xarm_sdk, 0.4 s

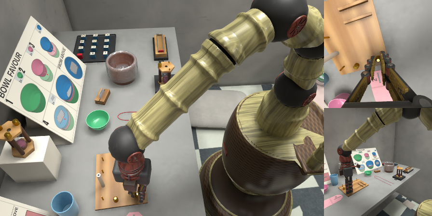R 574 262 32, 0 0 -100, -98 18 0, 12. Camera 520 569 801, -5 -64 -77, -100 8 0
arm.set_servo_cartesian([574.0, 261.6, 32.0, 179.8, 0.2, -100.5])
arm.set_gripper_position(79)

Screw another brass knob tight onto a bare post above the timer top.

arm.set_servo_cartesian([574.8, 261.1, 52.3, 179.8, 0.1, -100.5])
arm.set_gripper_position(2)
